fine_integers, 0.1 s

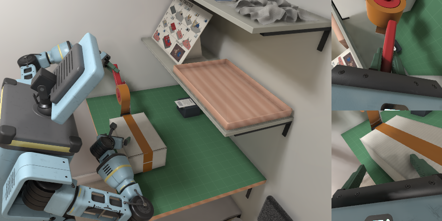R 385 123 957, 49 73 -47, 84 -54 3, 110. L 483 487 1117, 64 -58 -50, -2 63 -77, 22. Base. Camera 146 -892 1861, 36 74 -58, 92 -39 7
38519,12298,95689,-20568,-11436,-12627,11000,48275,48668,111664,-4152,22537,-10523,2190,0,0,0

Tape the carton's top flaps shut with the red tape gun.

38539,12262,95321,-20656,-11338,-12401,11000,48357,48317,111753,-4272,22410,-10957,0,-13,-11,-3
